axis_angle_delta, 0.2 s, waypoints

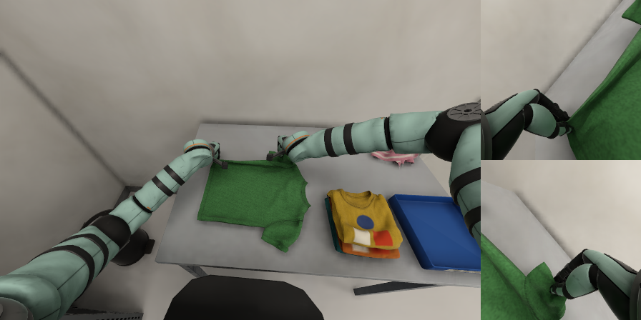R 603 -105 75, 15 0 -99, 99 8 15, 0, tips 11 31 105, 15 43 105, 3 42 106. L 586 145 40, 15 1 -99, -99 6 -15, 0, tips 11 -31 105, 19 -38 104, 3 -39 105. Base. Camera 126 7 593, 64 6 -77, 8 -100 -1

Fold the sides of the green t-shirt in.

right position: -4.7 0.3 1.1; rotation: 0.21 -0.55 -0.81 7.0; thumb: 0.3 2.1 -0.8; index: 0.2 -1.4 -0.6; middle: 0.1 -0.8 -0.4
left position: -1.7 0.1 0.6; rotation: 0.07 -1.00 0.01 4.2; thumb: 0.3 -2.1 -0.8; index: -0.3 0.9 -0.5; middle: 0.2 0.7 -0.4
base: 0.0 0.1 0.0
